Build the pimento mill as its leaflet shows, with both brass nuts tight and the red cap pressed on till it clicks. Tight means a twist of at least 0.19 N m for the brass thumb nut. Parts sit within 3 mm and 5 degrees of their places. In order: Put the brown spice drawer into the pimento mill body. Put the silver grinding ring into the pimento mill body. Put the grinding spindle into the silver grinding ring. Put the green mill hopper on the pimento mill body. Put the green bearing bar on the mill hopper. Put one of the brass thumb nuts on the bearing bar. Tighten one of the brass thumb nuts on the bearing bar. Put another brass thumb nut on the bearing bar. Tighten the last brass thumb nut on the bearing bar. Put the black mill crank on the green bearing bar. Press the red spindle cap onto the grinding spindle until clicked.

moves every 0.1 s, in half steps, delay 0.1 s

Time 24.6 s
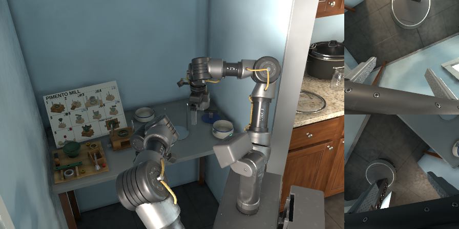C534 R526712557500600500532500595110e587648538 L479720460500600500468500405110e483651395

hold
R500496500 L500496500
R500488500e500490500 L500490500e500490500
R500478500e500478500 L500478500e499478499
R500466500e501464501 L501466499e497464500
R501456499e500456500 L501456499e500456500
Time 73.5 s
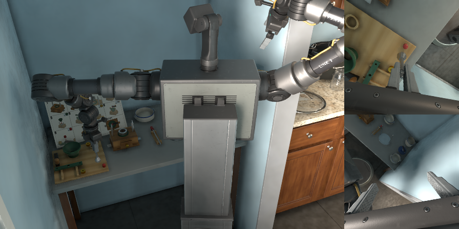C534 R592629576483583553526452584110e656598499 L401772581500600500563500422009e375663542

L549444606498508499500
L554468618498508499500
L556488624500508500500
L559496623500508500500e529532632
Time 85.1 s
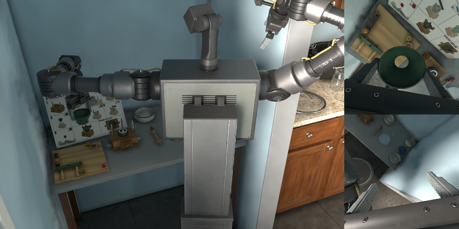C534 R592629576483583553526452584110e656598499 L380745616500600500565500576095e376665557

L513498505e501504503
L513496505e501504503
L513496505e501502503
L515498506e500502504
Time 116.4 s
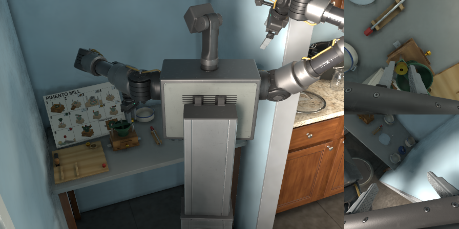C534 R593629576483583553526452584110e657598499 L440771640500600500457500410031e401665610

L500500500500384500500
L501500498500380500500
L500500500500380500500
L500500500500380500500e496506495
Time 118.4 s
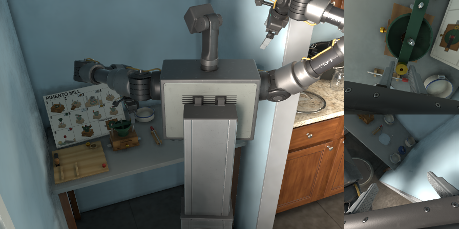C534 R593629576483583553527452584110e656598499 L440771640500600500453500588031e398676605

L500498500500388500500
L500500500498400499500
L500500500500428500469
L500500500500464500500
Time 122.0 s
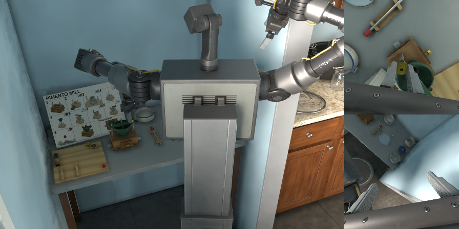C534 R592629576483583553527452584110e656598499 L440771640500600500440500420022e401666610

hold
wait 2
L503498499500500500510
L503498499500500500509e504494505
hold
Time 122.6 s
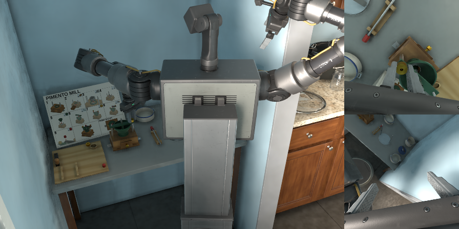C534 R592629576483583553526452584110e656598499 L440771640500600500436500423022e401666610

L500498500
L500500500500482500500
L498500499500452500500
L498500499500420500500
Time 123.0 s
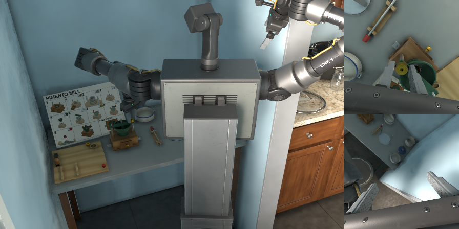C534 R593629576482583553526452584110e657598499 L440771640500600500442500418031e402665610

L498500499500398500500
L500500500500386500500
L502500501500382500500e496510495
L500500500500380500500
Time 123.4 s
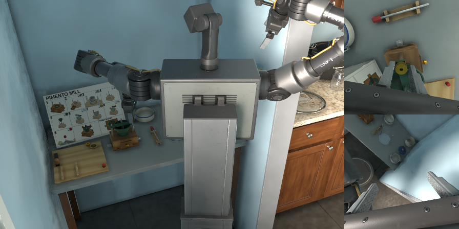C534 R593629576483583553526452584110e657598499 L440771640500600500508500400031e401668609

L500500500500380500500
L500500500502380501500e497510496
L500500500500380500500
L500500500500380500500
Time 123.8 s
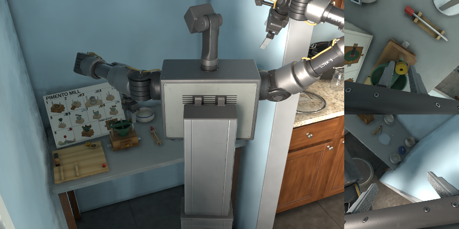C534 R593629576483583553527452584110e656598499 L440771640500600500572500430031e400669608

L500500500500380500500
L500500500500382500500e497506496
L500500500500380500500
L500500500500380500500
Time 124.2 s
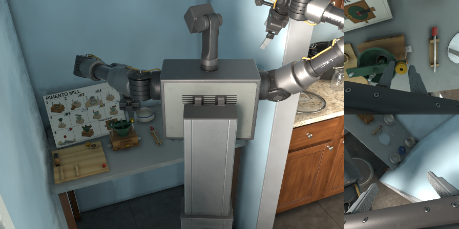C534 R593629576483583553527452584110e657598499 L440771640500600500600500505031e399672607

L500500500500380500500
L500500500500380500500e497508496
L500500500500380500500
L500500500500380500500
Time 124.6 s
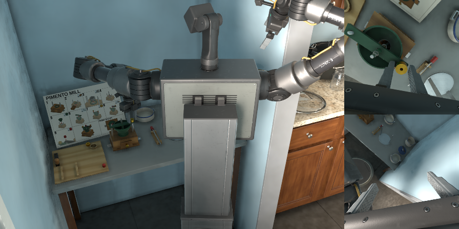C534 R593629576483583553526452584110e657598499 L440771640500600500557500582031e398674606

L500500500500378500500
L500500500500380500500e502504501
L501500498498380499500
L500498500500380500500
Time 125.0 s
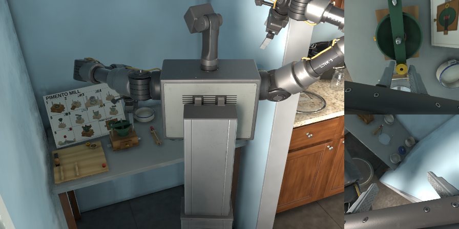C534 R593629576483583553527452584110e656598499 L440771640500600500488500599031e398675605

L500500500500380500500
L500500500500380500500
L500500500500382500500
L500500500500388500500e502504501
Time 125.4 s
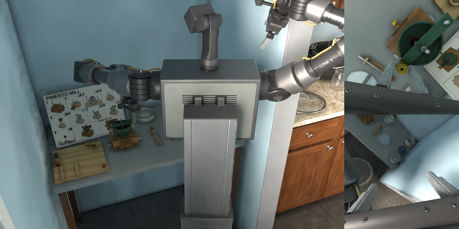C534 R593629576483583553526452584110e657598499 L440771640500600500414500550031e398678604

L500502500500400500500
L500500500500428500469
L500500500500464500500
hold
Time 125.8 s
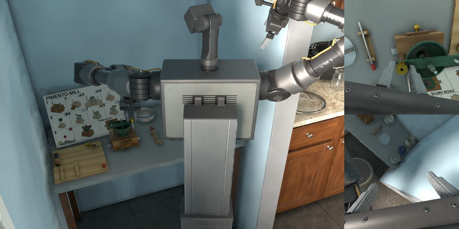C534 R593629576483583553526452584110e657598499 L440771640500600500400500496031e398678604

hold
hold
L501500498500500500500
L501500498500516500500
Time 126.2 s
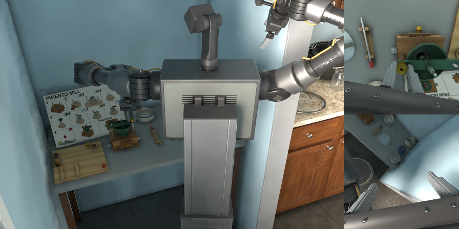C534 R593629576483583553526452584110e657598499 L440771640500600500400500491022e398679604

L501500498498548499500
L501500498498580499500
L501500498500602500500
L501500498500614500500e501490503
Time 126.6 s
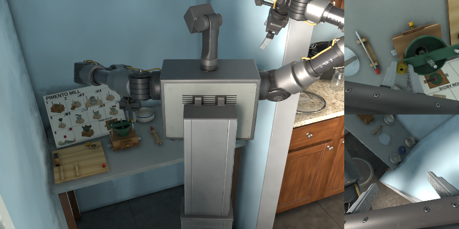C534 R593629576483583553526452584110e657598499 L440771640500600500404500528022e398678604

L501500498500618500500
L500500500500620500500
L500500500500620500500e503486506
L500500500500620500500
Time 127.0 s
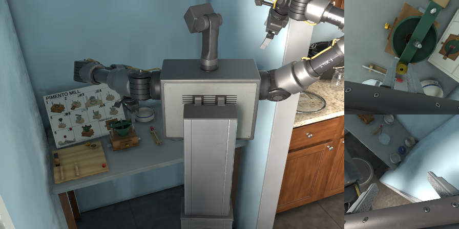C534 R593629576483583553526452584110e657598499 L440771640500600500455500589022e398677605

L500500500500618500500
L500500500500620500500
L500500500500620500500
L500500500500620500500e505488507
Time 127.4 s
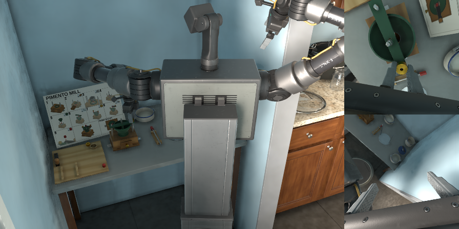C534 R593629576483583553526452584110e657598499 L440771640500600500543500590022e398674606

L500500500500620500500
L500500500500620500500
L500500500500620500500
L500500500500620500500
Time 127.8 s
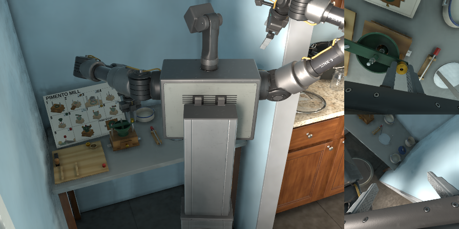C534 R593629576483583553526452584110e657598500 L440771640500600500592500540022e399673606

L500500500500620500500e505486507
L500500500500620500500
L502500501500620500500
L502500501500620500500
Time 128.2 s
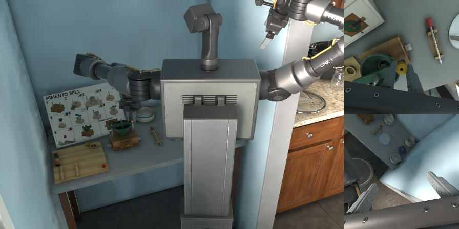C534 R593629576483583553526452584110e657598500 L440772640500600500591500459022e400670607

L502500501500620500500e505484507
L502500501500622500500
L502500501500620500500
L502500501500620500500
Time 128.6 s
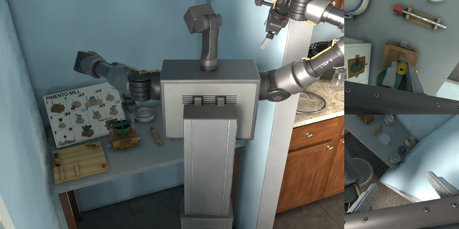C534 R593629576483583553526452584110e656598499 L440772640500600500533500405022e401668609

L502500501500618500500
L503498499500612500500e504486505
L503498499500600500500
L503498499500574500500
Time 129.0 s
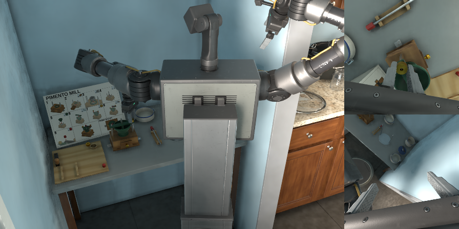C534 R592629576483583553526452584110e656598499 L440772640500600500456500410022e401666610

L503498499500538500500
hold
hold
hold
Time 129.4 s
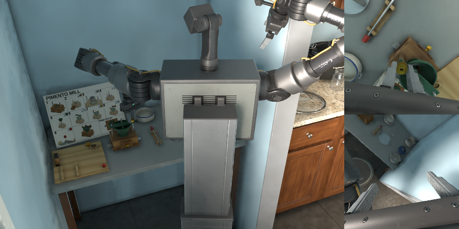C534 R592629576483583553526452584110e656598499 L440772640500600500435500424022e402665610

L503498499500498500510
L503498499500498500509
hold
L500500500
L498500499500482500500
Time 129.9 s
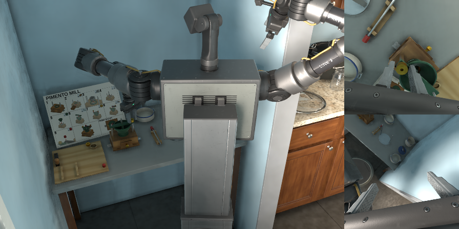C534 R593629576483583553527452584110e656598499 L440771640500600500436500423031e402665610

L498500499500452500500
L498500499500420500500
L500500500500398500500e496508495
L500500500500386500500
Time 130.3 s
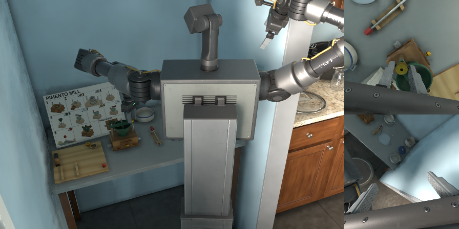C534 R593629576483583553527452584110e656598499 L440771640500600500469500405031e401667609

L502500501500382500500
L500500500500378500500e497512496
L500500500502380501500
L499500502502382501500
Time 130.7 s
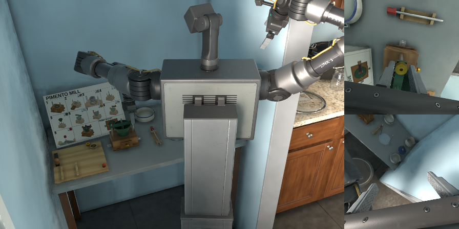C534 R593629576483583553526452584110e657598500 L440771640500600499538499408031e400668609

L498502499500380500500
L500500500500380500500e496506495
L500500500500380500500
L501500498500380500500
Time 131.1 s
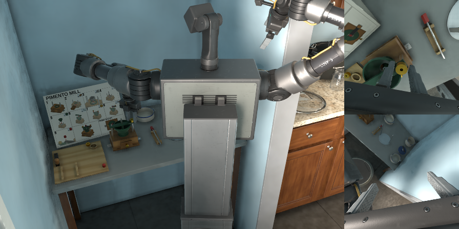C534 R593629576483583553526452584110e657598500 L440772640500600500594500465031e400671607

L501500498500380500500
L500500500500380500500e497506496
L500500500500382500500
L500500500500380500500
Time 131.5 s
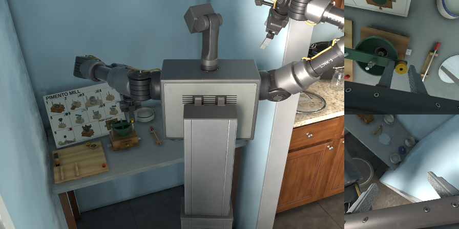C534 R593629576483583553527452584110e657598500 L440772640500600500585500553031e399673606

L500500500500380500500
L500500500500380500500
L500498500500382500500e502504501
L500500500500380500500
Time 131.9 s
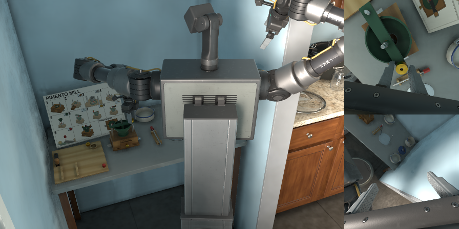C534 R593629576483583553526452584110e657598500 L440771640500600500519500598031e398675605

L500500500500380500500
L500500500500380500500
L500498500500380500500
L500500500500378500500e499508497
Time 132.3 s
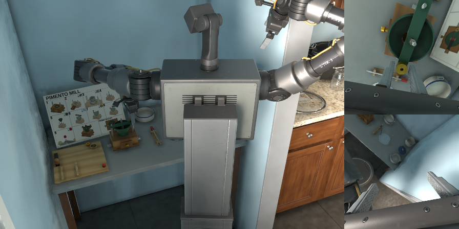C534 R593629576483583553526452584110e657598500 L440771640500600500450500587031e398676605

L500500500500380500500
L500500500500388500500
L500502500500402500500
L500502500500428500469
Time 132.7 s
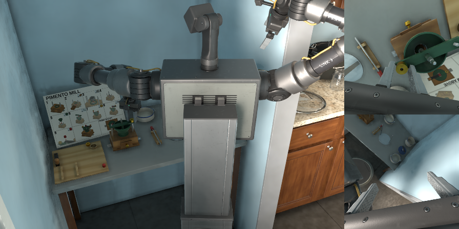C534 R593629576483583553526452584110e657598500 L440771640500600500401500515031e398679604

L501502498500464500500
hold
hold
hold
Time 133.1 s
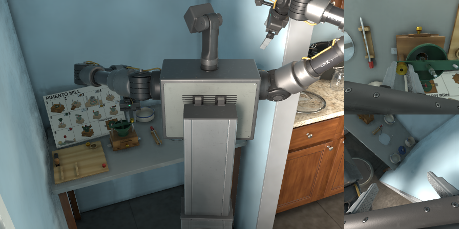C534 R593629576483583553526452584110e657598500 L440772640499600500400499491023e398680604

hold
L500498500500516500500e499490502
L500498500500546500500
L500498500498580499500
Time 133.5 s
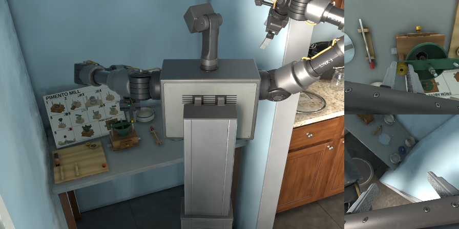C534 R593629576483583553526452584110e657598500 L440772640499600500400499498022e398679604

L500498500498602499500
L500498500500614500500
L502498501500618500500e502486505
L502498501500620500500
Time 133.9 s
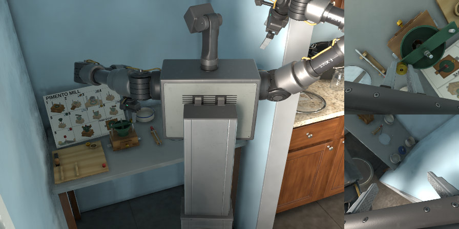C534 R593629576483583553526452584110e657598500 L440772640500600500422500563022e398678605

L502498501500622500500
L502498501500620500500
L500498500500620500500e501488503
L500498500500620500500
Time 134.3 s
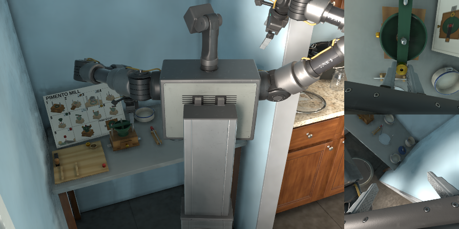C534 R592629576483583553526452584110e656598499 L440772640500600500493500600022e398676605

L500498500500620500500
L501498498500620500500
L501498498500620500500e505486507
L501498498500620500500
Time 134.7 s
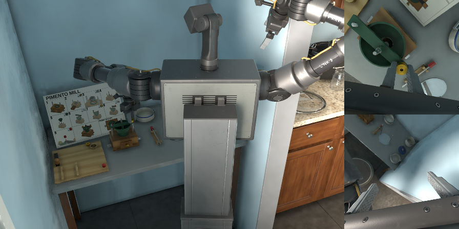C534 R593629576483583553526452584110e656598499 L440772640500600500569500573022e399674606

L501498498500620500500
L501498498499620502500
L501498498499620502500e505488507
L500498500500618500500
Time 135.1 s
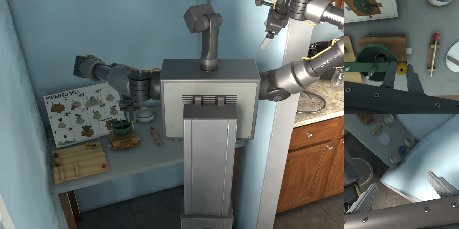C534 R592629576483583553526452584110e657598500 L440772640500600500599500489022e399671607

L500498500500620500500
L500498500500620500500e507488508
L500498500500620500500
L500498500500618500500
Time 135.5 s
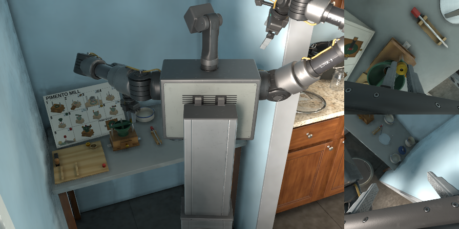C534 R593629576483583553526452584110e657598500 L440772640500600500560500420022e400669608

L500498500500618500500
L500498500500620500500e507482508
L500498500500622500500
L500498500500614500500
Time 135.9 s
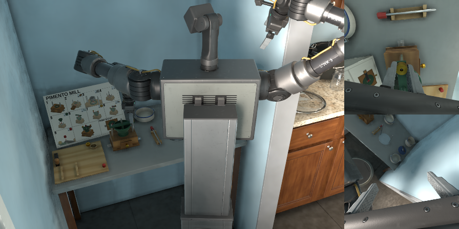C534 R593629576483583553526452584110e657598499 L440772640500600500493500400022e401667609

L500498500500598500500
L500498500500572500500
hold
L500498500500512500500
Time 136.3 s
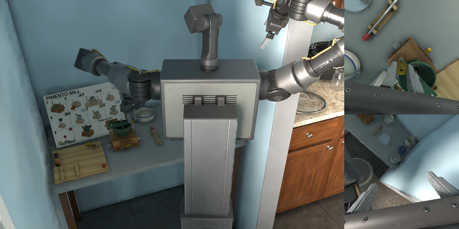C534 R593629576483583553526452584110e657598499 L440772640500600500438500422022e402665610

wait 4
L500496500
hold
hold
L500496500500500500510
L500496500500500500509
hold
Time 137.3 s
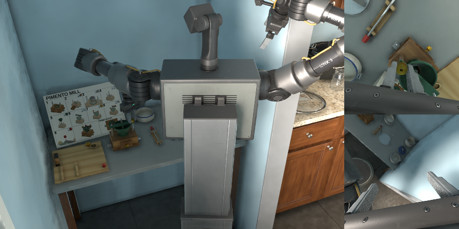C534 R593629576483583553526452584110e657598500 L440772640500600500436500423022e402665610

hold
L501498498500482500500
L501500498500452500500
L500500500500420500500
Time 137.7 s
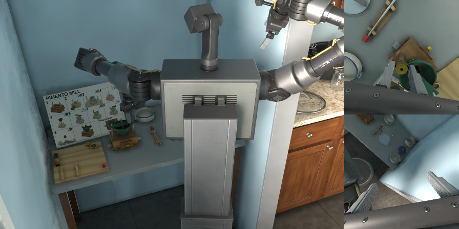C534 R593629576483583553527452584110e657598500 L440771640500600500439500421031e402665610

L500500500500396500500e496510495
L498500499500384500500
L500500500500380500500
L500500500500378500500e496506495
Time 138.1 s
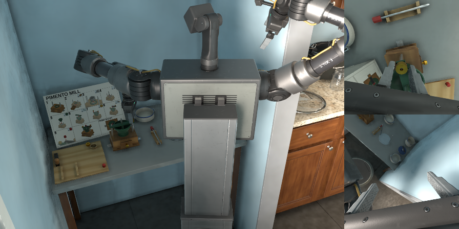C534 R593629576483583553526452584110e657598500 L440771640500600500498500400031e401667609

L500500500500378500500
L502500501500378500500
L500500500500380500500
L498500499500380500500
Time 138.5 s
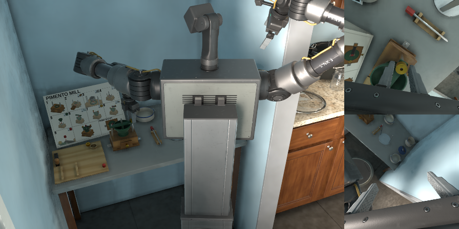C534 R593629576483583553526452584110e657598500 L440771640500600500573500432031e400669608

L500500500500380500500e497510496
L501500498499380502500
L502500501500380500500
L500500500500380500500e499510497
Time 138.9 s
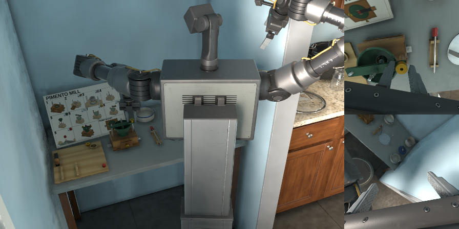C534 R593629576483583553526452584110e657598499 L440771640500600500600500507031e399672607

L498500499500378500500
L500500500500378500500
L500500500500380500500e499510497
L500500500500380500500
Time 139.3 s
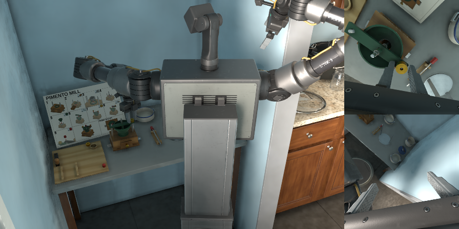C534 R593629576483583553526452584110e657598500 L440771640500600500554500584031e398674606

L500500500500380500500
L500500500500380500500e497506496
L500500500500380500500
L500498500500386500500
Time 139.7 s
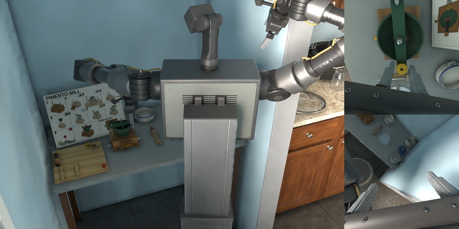C534 R593629576483583553526452584110e657598500 L440772640500600500475500597031e398676605

L501500498500400500500
L500502500500428500469
L500502500500464500500
hold
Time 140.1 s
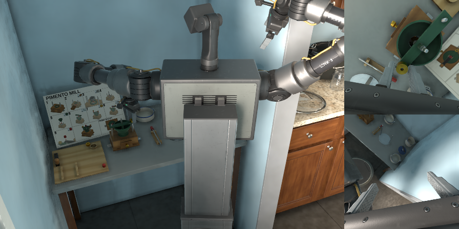C534 R593629576483583553526452584110e657598500 L440772640500600500426500567031e398677605

hold
hold
hold
L501500498500518500500
L501500498500548500500e501490503
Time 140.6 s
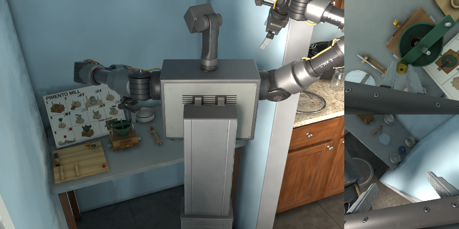C534 R593629576483583553526452584110e657598500 L440772640500600500423500564022e398678605

L501500498500580500500
L501500498500604500500
L501500498500616500500
L500500500500620500500
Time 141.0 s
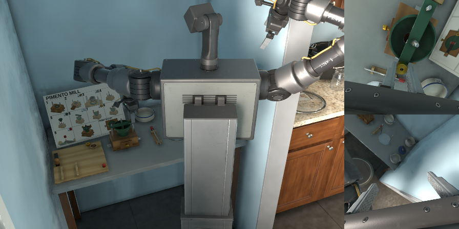C534 R593629576483583553526452584110e657598500 L440772640500600500461500592022e398676605

L500500500499622502500e503488506
L500500500499622502500
L500500500500620500500
L500500500500622500500e503486506
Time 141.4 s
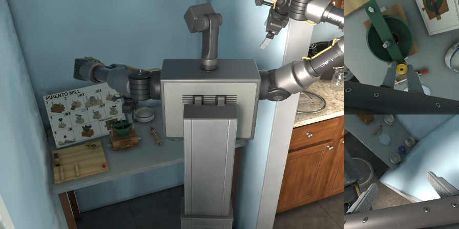C534 R593629576483583553527452584110e657598500 L440772640500600500541500591022e399674606

L500500500500622500500
L500500500500622500500
L500498500500620500500
L500498500500622500500
